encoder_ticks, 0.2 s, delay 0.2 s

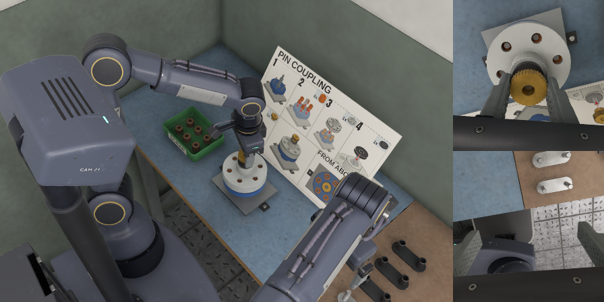R joints -10 -1 5 98 -19 89 17, 351 -230 276, 0 0 -100, 0 -100 0, 110. L joints -21 18 -1 104 -20 66 -167, 410 137 152, 0 0 -100, 27 96 0, 38. Torso joints 487. Base. Camera -32 -420 1133, 34 49 -80, 82 -57 0
1933,2031,2107,3163,1830,3062,2236,110,1811,2258,2031,3230,1817,2797,152,38,487,0,0,2048

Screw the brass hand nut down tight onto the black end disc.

1933,2030,2107,3163,1830,3062,2236,110,1810,2258,2030,3230,1818,2798,157,51,487,0,0,2048
